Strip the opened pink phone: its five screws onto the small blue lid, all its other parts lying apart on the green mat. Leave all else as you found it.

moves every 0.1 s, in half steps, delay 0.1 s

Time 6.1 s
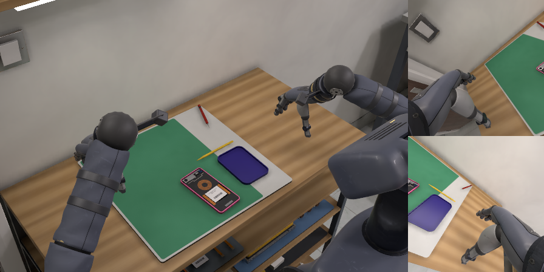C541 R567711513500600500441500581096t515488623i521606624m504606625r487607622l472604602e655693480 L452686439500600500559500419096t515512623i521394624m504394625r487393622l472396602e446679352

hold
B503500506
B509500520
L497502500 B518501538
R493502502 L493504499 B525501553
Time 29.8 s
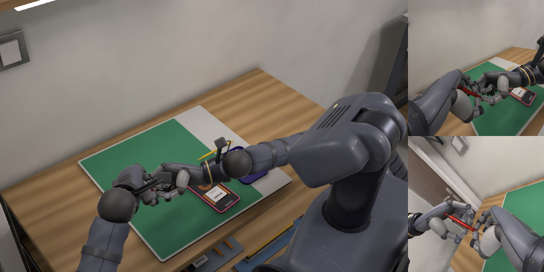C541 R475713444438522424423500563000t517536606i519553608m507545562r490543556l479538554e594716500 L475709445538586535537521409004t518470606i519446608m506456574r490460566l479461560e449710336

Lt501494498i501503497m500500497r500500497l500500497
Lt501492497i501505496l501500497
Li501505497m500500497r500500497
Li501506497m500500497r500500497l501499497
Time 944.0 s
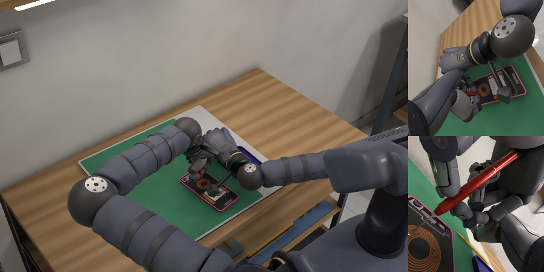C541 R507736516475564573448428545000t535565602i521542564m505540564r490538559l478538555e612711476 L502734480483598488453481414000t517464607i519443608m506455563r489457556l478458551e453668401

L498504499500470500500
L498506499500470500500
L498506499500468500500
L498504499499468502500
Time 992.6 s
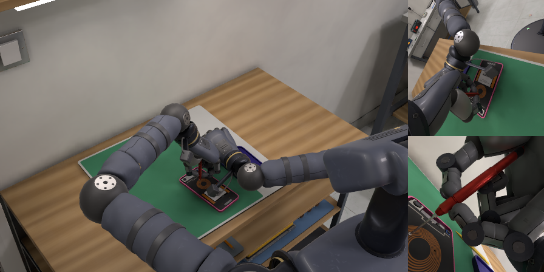C541 R507736516475564573448428545000t535565602i521542564m505540564r490538559l478538555e612711476 L502734481479598503404480481000t517464607i519443608m506454563r490457556l478458551e456673407

hold
hold
L498502499500498500500
L498502499500496500500
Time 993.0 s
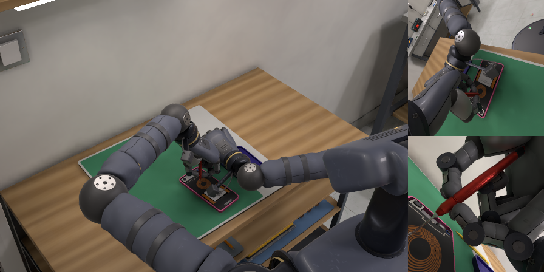C541 R507736516475564573448428545000t535565602i521542564m505540564r490538559l478538555e612711476 L502734481479598503404480480000t517464607i519443608m506454563r490457556l478458551e456673407

L498502499500496500500
L498502499500496500500
hold
hold
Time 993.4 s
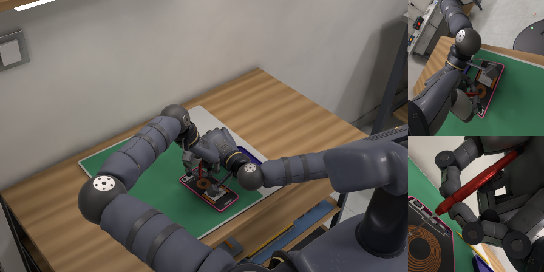C541 R507736516475564573448428545000t535565602i521542564m505540564r490538559l478538555e612711476 L502734481479598503405480477000t517464607i519443608m506454563r490457556l478458551e456673406

hold
L500504500500496500500
L500504500500492500500
L500504500500486500500
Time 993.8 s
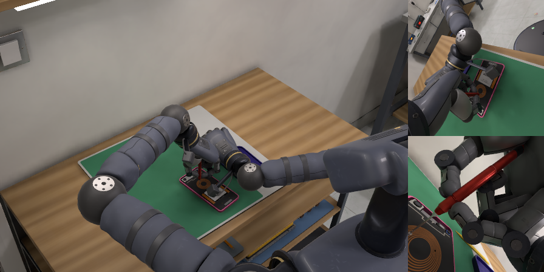C541 R507736516475564573448428545000t535565602i521542564m505540564r490538559l478538555e612711476 L502734481479598502405480476000t517464607i519443608m506454563r490457556l478458551e456673406

L500506500500480500500
L500506500500474500500
L497504500500472500500
L497504500500470500500
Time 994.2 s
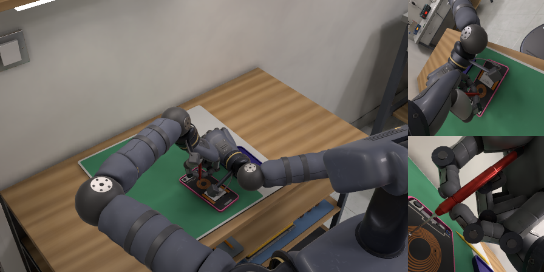C541 R507736516475564573448428545000t535565602i521542564m505540564r490538559l478538555e612711476 L502734481479598500410480462000t517464607i519443608m506454563r490457556l478458551e455672405

L499506502500470500500e498484493
L499506502500470500500
L498504499499470502500
L497504500499468502500
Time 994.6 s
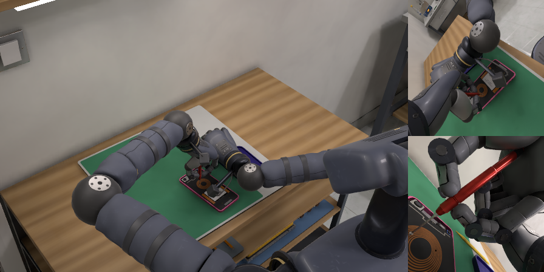C541 R507736516475564573448428545000t535565602i521542564m505540564r490538559l478538555e612711476 L502734480479598495420480443000t517464607i519443607m506454563r490457556l478458551e454669403

L497506500500468500500
L498506499500470500500
L498504499500470500500
L500506500500468500500
